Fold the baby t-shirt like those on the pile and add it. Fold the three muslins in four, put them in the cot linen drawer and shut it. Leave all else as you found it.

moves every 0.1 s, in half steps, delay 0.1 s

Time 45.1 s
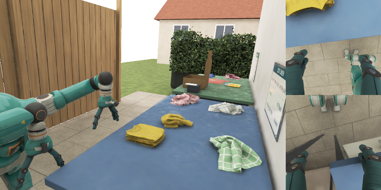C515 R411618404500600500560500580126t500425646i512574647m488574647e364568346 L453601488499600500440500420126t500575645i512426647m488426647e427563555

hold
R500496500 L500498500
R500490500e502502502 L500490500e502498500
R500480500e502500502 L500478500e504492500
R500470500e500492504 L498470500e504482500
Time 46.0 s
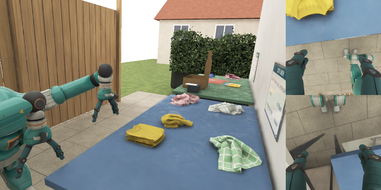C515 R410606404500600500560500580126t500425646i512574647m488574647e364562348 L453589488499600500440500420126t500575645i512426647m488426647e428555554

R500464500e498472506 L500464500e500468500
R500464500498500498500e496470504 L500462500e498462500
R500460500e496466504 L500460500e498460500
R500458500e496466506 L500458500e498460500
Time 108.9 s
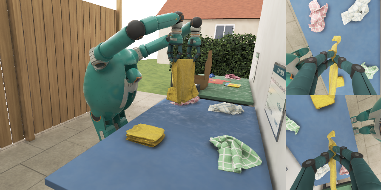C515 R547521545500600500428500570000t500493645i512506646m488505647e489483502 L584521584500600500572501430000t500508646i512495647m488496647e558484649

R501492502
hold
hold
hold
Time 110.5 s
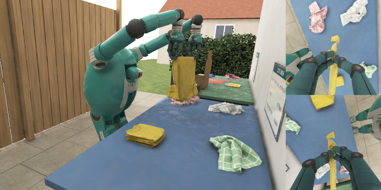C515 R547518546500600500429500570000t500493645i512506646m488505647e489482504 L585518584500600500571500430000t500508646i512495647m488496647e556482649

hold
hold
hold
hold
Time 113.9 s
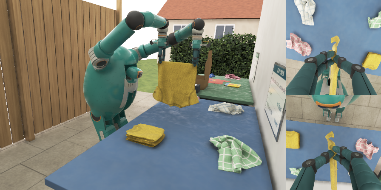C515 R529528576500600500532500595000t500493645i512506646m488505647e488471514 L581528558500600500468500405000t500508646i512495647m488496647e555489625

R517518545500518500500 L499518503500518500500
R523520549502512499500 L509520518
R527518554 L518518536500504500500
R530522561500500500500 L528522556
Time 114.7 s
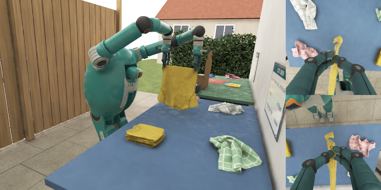C515 R541538602500600500545500589000t500493645i512506646m488505647e501476541 L590538577501600500455500411000t500508646i512495647m488496647e562495645

R474540444 L473536446
R458550411e482500408 L457546409
R458558411e480504414 L458558411
R463566424e481512424 L463566426
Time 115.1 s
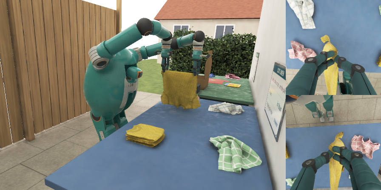C515 R536548590500600500545500589000t500493645i512506646m488505647e498477525 L584547566500600501455500411000t500508646i512495647m488496647e562499634

R465572432 L466572434
R468574433 L466572434
R467580431 L467580431
R469580435 L469580435499500498500
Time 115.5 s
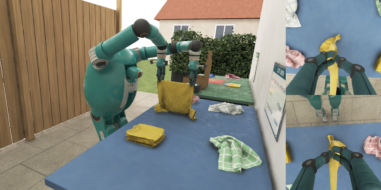C515 R529561577500600500545500589000t500493645i512506646m488505647e495481514 L577561553500600501455500410000t500508646i512495647m488496647e561505625

R470580439e487528454 L470580439
R471580440 L472580442
R473580442 L472580444497502499500
R475580445m500481490 L473578446
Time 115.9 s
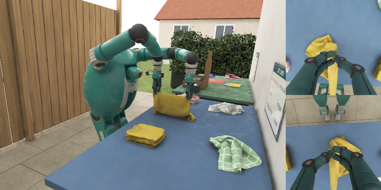C515 R522579563500600501545500590000t500493645i512506646m488505647e492488502 L571579539500600501456501410000t500508646i512495647m488496647e556515611

R476578449 L476576447
R477572451e492534473 L478572453
R478566455e491532476 L477566455
R481560460 L481558460
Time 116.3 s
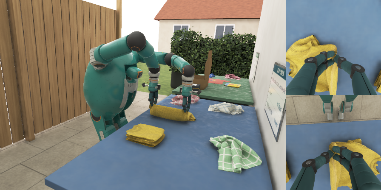C515 R517596552500600501545499590000t500493645i512506646m488505647e490497494 L565596528500600500455500411000t500508646i512495647m488496647e548526599

R482554464 L484550463
R487542471 L487542473
R492528479 L490528480
R496514489497500499500 L496514489
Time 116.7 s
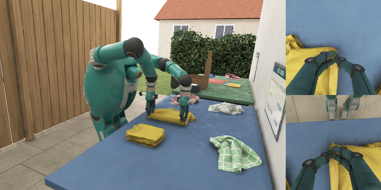C515 R512608544500600501545499590000t500493645i512506646m488505647e488504489 L561607520500600500455500410000t500508646i512495647m488496647e537534589

hold
hold
hold
E498507
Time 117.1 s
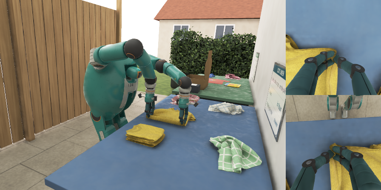C515 R512610543500600500544500590000t500493645i512506646m488505647e488505488 L560609519500600500455500410000t500508646i512495647m488496647e533536586

E494530
E488561
E483588
E481596
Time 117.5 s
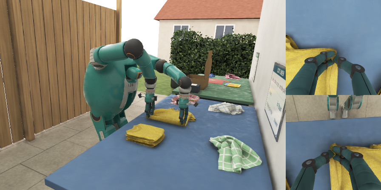C515 R512610543500600500544500590000t500493645i512506646m488505647e488505489 L560609519500600500455500410000t500508646i512495647m488496647e533536586

E484582
E490552
hold
hold
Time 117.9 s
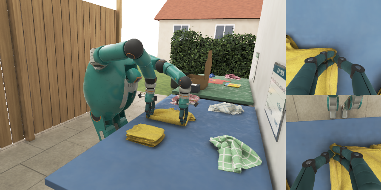C515 R512610543500600500544500590000t500493645i512506646m488505647e488505489 L560609519500600500455500410000t500508646i512495647m488496647e533536586

hold
hold
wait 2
R500504500t500522487i500484492m500482491 L500502500t500477486i500519490m500517491
R500506500t500509494i500496497m500495496 L500506500t500490493i500506495m500504496
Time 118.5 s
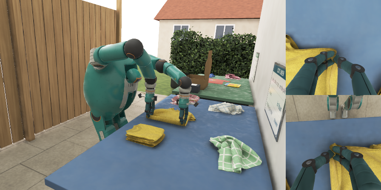C515 R512610543500600500544500590000t500493645i512506646m488505647e488505489 L560609519500600500455500410000t500508646i512495647m488496647e533536586

Rt500484500i500518501m500518500 Lt500515499i500483500m500482500
R500502500t500471501i500528501m500530500 Lt500526500i500474500m500472500
Rt500470501i500527501m500531501 Lt500528501i500473501m500472501
Rt500478500i500521500m500522500 Lt500522501i500478500m500478500
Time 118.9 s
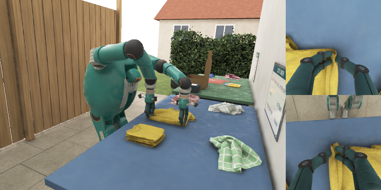C515 R512611543500600500544500590031t500475646i512524647m488523647e488506489 L560610518500600500455500410029t500524645i512478647m488478647e533536586

Rt500491499i500511499m500510499 Lt500511500m500488500
Rt500497500i500505500 Li500494500
Rm500501500 Lt500501500
hold
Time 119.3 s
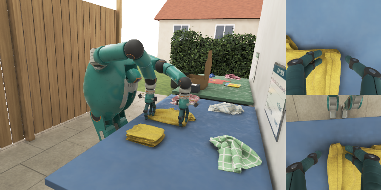C515 R512611543500600500545500590060t500461645i512538647m488538646e488506489 L560610519500600500455500410060t500539645i512462647m488462647e533536586

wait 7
R508504494 L492504502
R516508487 L481508503
R514506484 L479508504
R508502485 L480504501
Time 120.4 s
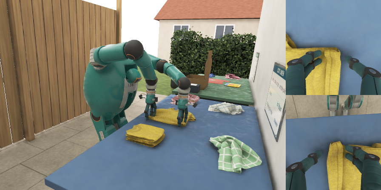C515 R514612541500600500545500590060t500461646i512538647m488539647e488507488 L558611519500600500455500410060t500539645i512462647m488462647e535536588

R503500483 L481500494
R500502482 L482500491
R498502479 L480500487
R496500478 L481500485
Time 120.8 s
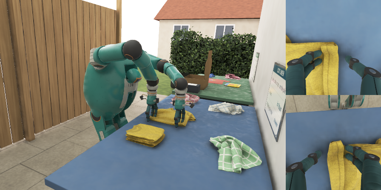C515 R515612537500600500545500590061t500461646i512538647m488539647e485507486 L554611518500600500456500410060t500539645i512462647m488462647e535536588

R492500475e483492488 L481498480
R490500476 L482498478
R494500483i500499499 L490500485
hold
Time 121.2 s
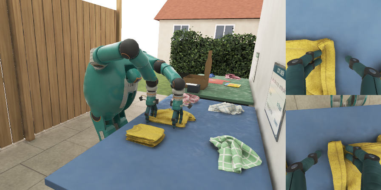C515 R513612533500600500545500590061t500461646i512538647m488539647e482505484 L550611514500600500455500410060t500539645i512462647m488462647e528536584

hold
hold
hold
Ri500501501
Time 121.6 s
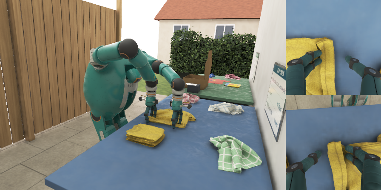C515 R513612532500600500545500590060t500461646i512537646m488539647e482506483 L550611513500600500455500410060t500539645i512462647m488462647e526537582

R500496500t500505500i500495501m500495500 L500498500t500495500i500505500m500505500
R501486502t500512500i500488500m500488500 L500488500t500488500i500512500m500512500
R501478502t500512500i500488500m500488500 L501478502t500488500i500512500m500512500
R501476502t500512500i500488500m500488500 L501476502t500488500i500513500m500512500
R499482503t500512500i500488500m500488500 L504482503t500488500i500512500m500512500
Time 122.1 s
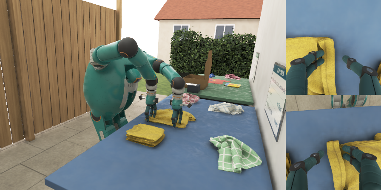C515 R513609532500600500545500590042t500470646i512529647m488530647e481504483 L550609513500600500455500411042t500530646i512471647m488471647e529535583

R500488504t500504499i500497499m500497499 L504488503t500496499i500504499m500504499
R504492507t500512496i500491497m500491497 L507494505t500488496i500510497m500510497
R503496510t500502500i500499500m500498500 L509496509t500497499i500503499m500502499
R503496514t500510497i500492498m500492498 L513496512t500490497i500509498m500508498
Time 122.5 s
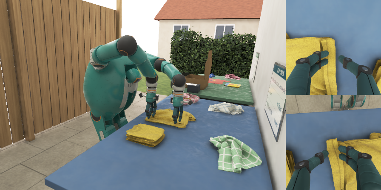C515 R513606533500600500545500590019t500483644i512518645m488519645e481502484 L551606514500600500455500411018t500517644i512483645m488482645e532533585

R504496516t500498502i500500502m500500502 L517496516t500502502i500499501m500500501
R504498518t500504499i500497500m500497500 L518498518t500497500i500503500m500503500
R504500521t500510496i500492498m500492498 L523500520t500490497i500508498m500508498
R504500521t500497501i500501500m500500501 L522500518t500503501i500498501m500498501
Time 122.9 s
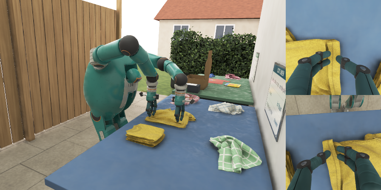C515 R514606536500600500545500590015t500485644i512516646m488517646e483502485 L554605517500600500455500411013t500515644i512485646m488485645e536532588

R503498514i500503501m500502501 L513500512t500506502
hold
R500500500
hold
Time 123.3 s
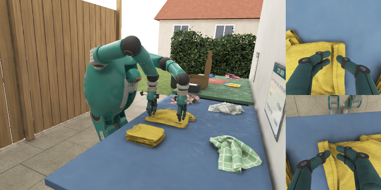C515 R515605539500600500545500590016t500483645i512516646m488516646e485502487 L557605520500600500455500410017t500517645i512484646m488483646e539532591

hold
R500502500
R499506498500498500500 L500504500
R499510498500494500500 L503510501
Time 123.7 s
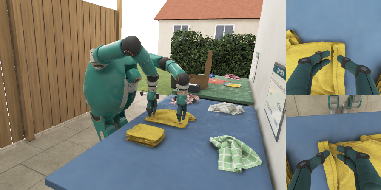C515 R515606539500600500544500590017t500482645i512517646m488516646e485502487 L557605520500600500455500411018t500518645i512484646m488483646e539532591

R498514496500490500500 L504516503500498500500
R498520496500486500500e505506502 L504520503500496500500
R497522495500484500500 L504522504
R497520495500486500500 L504522504500498500500
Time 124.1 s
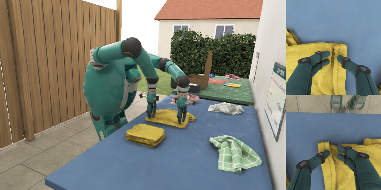C515 R514610538500600500535500594017t500482645i512517646m488516646e486504487 L558609521500600500457500410018t500518645i512484646m488483646e539534591

R498518496500488500500 L505516502
R498514496500492500500 L503512501500498500500
R499506498500496500500
hold
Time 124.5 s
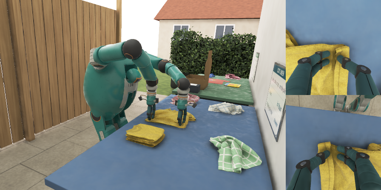C515 R514612538500600500529500596016t500483645i512517646m488516646e486506487 L559612521500600500458500409018t500518645i512484646m488483646e538536590

hold
Rt500489501i500509500m500509500 Lt500509500i500491500m500492500
Rt500478501i500520500m500517500 Lt500520500i500483500m500484500
Rt500466500i500531499m500524500 Lt500531499i500476500m500477500
R499504498t500458497i500537498m500530500 Lt500538497i500473500m500473500
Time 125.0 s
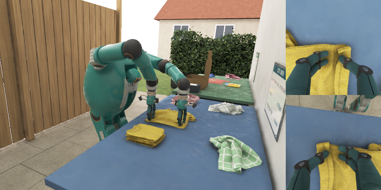C515 R514612538500600500529500596038t500472645i512528647m488526647e486506487 L559612521500600500458500409039t500530645i512473647m488473646e538536591

Rt500460495i500525499m500531499 Lt500536495i500478500m500477500
Rt500470494i500510500m500528498 Lt500527495
Rt500496500i500499501m500522497 Lt500502501
Rt500512504 Lt500489504
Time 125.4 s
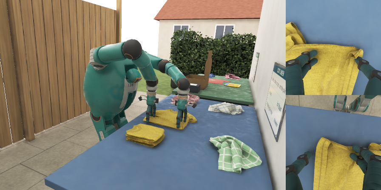C515 R514612538500600500529500596107t500431641i512556646m488555646e486506487 L559612521500600500458500409101t500567642i512450647m488449647e538536591

Rt500516505m500505499 Lt500485504
Rt500511503i500497501m500496501 Li500499500
Rt500505501m500490502
Ri500497500m500489502 Lt500501500m500501500
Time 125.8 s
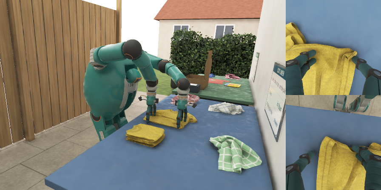C515 R514613538500600500529500596098t500444646i512555647m488564645e486506487 L559612521500600500458500409091t500555645i512448647m488447647e538536591

Ri500497500m500491501 Lt500497500i500503500m500504500
Ri500497500m500494501 Lt500493501i500507500m500507500
Rm500495501 Lt500492500i500507500m500507500
hold
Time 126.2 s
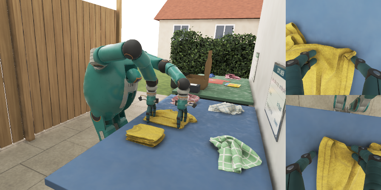C515 R514612538500600500529499596091t500446646i512553647m488555646e486506487 L559612521500600500458500409086t500553646i512450647m488450646e538536591

Rm500496501 Lt500498500
Li500502500
Lm500501500
Ri500501500m500496500
Lt500499500i500501500m500502500
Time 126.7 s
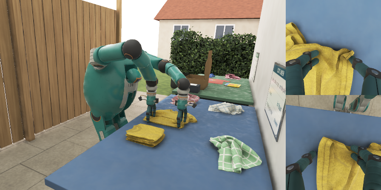C515 R514612538500600501529499596090t500446646i512552647m488553647e486506487 L559612521500600500458500409076t500548646i512455647m488455647e538536591

hold
Ri500501500
Li500501500
Ri500501500m500499501
hold
Ri500501500
Rm500499500
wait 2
R500492500 L500492500
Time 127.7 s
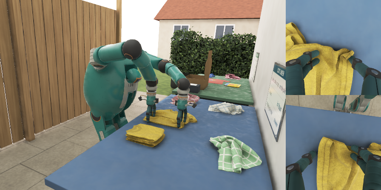C515 R514612538500600501529499596090t500446646i512553647m488552647e486506487 L559612521500600500458500409074t500548646i512456647m488456647e538536591

R500480500 L500480500
R501466502m500501500 L501468502
R500458504 L502462504t500506500i500491500m500491500
R502456508 L502460504
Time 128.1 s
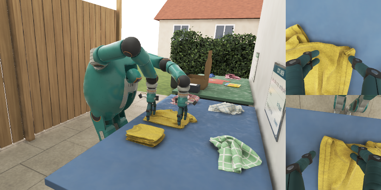C515 R514606538500600500529500596090t500446646i512553647m488552647e484502486 L559606521500600500458500409076t500548646i512455647m488455647e541532592

R504460507 L503462505500498500500t500506500
R505462506e494472505 L503466510500488500500
R504466509e496472509 L507468514500478500500
R506466513 L512466523500474500500
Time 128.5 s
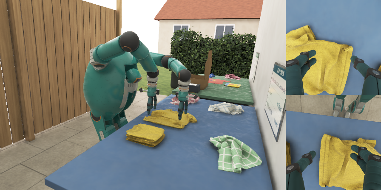C515 R515598539500600500529500596090t500446646i512553647m488552647e483497487 L560599523500600500464500407089t500554646i512448647m488448647e543528594

R507466514 L513466531500474500500
R509470518 L519472542500472500500
R512470519 L524472548498472501500
R515470521 L528472555498474501500
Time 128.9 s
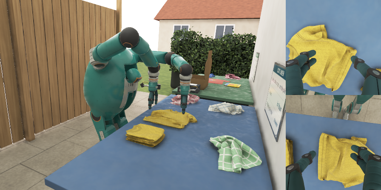C515 R516591543500600500529500596090t500446646i512553647m488553647e482493489 L563591530501600500484500401090t500554646i512448647m488448647e550523601

R517472525 L529472564501474502500
R515474526 L533474571501474502500e536472567
R516474528 L536476576500474500500
R520476530 L539476583500474500500
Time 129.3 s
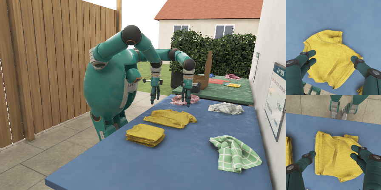C515 R520585548500600500529500596090t500446646i512553647m488553647e485490492 L570585545501600500504500400090t500554646i512448647m488448647e559517616

R520478530 L540478585501474502500
R517484525 L535484570501478502500
R513490521e512492519 L526490552500484500500
Re505494511 L512496528
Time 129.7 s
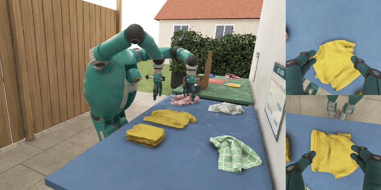C515 R524581554500600500529500596090t500446646i512553647m488553647e488488497 L578581561500600500521500402090t500554646i512448647m488448647e564513632

R501500502
hold
hold
hold
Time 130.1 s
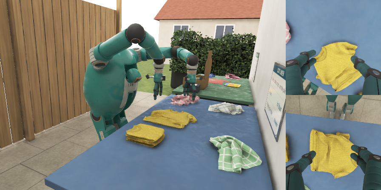C515 R524581555500600500529500596090t500446646i512553647m488553647e489487498 L579581564501600500523500403090t500554646i512448647m488448647e565512636

hold
R499502507500492500500t500509500i500492500m500492500 L500502500500496500500t500489500i500508500m500509500
R496506515500484500500t500512500i500488500m500488500 L498506501500492500500t500486500i500511500m500512500
R494510523500476500500t500511500i500488500m500488500 L496510502500486500500i500511500m500512500
R492512529500468500500t500507500i500488500m500488500 L496512502500484500500i500512500m500512500
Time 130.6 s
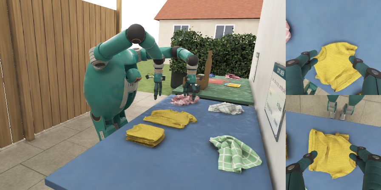C515 R524581557500600500521500598073t500454646i512545647m488544647e491489500 L579581564500600500527500404071t500544646i512455647m488456647e565513636

R491514531500466500500i500488500m500488500 L496514502498482501500i500512500m500512500
R492516529500466500500t500504500i500488500m500488500 L496516502498482501500t500497500i500512500m500512500
R493518526500466500500t500508500i500488500m500488500e519508520 L497516504500482500500t500490500i500512500m500511500
R493518526500466500500t500511500i500495500m500495500 L496516502500482500500t500488500i500505500m500505500
